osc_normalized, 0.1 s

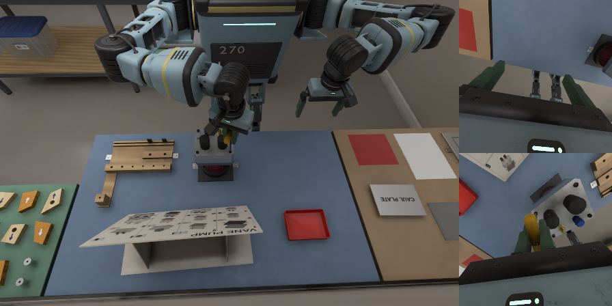R 485 -80 1077, 1 0 -100, -42 -91 -1, 15. L 403 202 1089, 0 0 -100, 0 -100 0, 110. Base. Camera 880 -115 1643, -52 5 -85, 6 100 2

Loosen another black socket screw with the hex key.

[0.000, 0.000, 0.000, 0.000, -0.003, 0.200, 0.99, 0.000, 0.000, 0.000, 0.000, 0.000, 0.000, -1.00, 0.000, 0.000, 0.000]
